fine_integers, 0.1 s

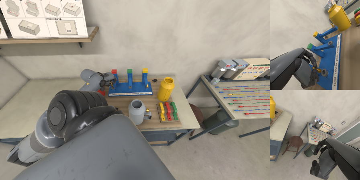R 588 -345 335, 0 -1 -100, 91 42 0, 7, tips 17 30 107, 25 63 109, 6 44 75, -13 40 66. L 249 569 196, 10 23 -97, -97 -20 -15, 0, tips 17 -35 107, 24 -53 109, 6 -44 66, -13 -41 58. Base. Head 53 50. Camera 96 61 713, 38 52 -76, 80 -60 0
58771,-34473,33548,16903,26457,-78,703,1707,2973,10745,2541,6301,10916,560,4352,7459,-1312,4029,6634,24911,56943,19596,-22556,18142,957,0,1730,-3513,10736,2446,-5300,10929,560,-4391,6560,-1339,-4144,5836,0,0,0,9313,8700

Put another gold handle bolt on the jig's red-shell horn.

58797,-34376,33557,16902,26458,-81,691,1776,2919,10762,2570,6359,10924,560,4370,7431,-1331,4017,6585,24975,56651,18786,-22530,18182,764,17,1824,-3835,10621,2454,-4966,10753,560,-4392,6551,-1324,-4147,5916,0,1,0,9307,8699
